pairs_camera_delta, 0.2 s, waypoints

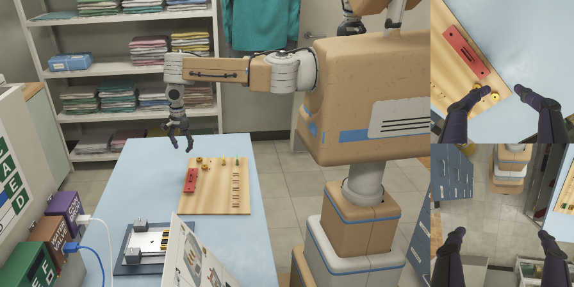R 477 -296 1230, 6 86 50, -99 10 -6, 126, tips 0 -74 146, 0 74 147. L -132 15 1329, 5 86 50, -81 -26 53, 41, tips 0 29 146, 0 -28 147. Base. Camera 780, -5 -86 -50

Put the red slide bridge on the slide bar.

R: position x=+0 y=+0 z=-1 rotation rx=+0.1 ry=+0.0 rz=+0.0 | L: position x=+10 y=+13 z=-23 rotation rx=-0.4 ry=-6.0 rz=-3.6 grip=+1 thumb thumb_x=+0 thumb_y=+0 thumb_z=+0 index index_x=+0 index_y=-1 index_z=+0 | base forward=+0 left=+0 turn_left=+0.0
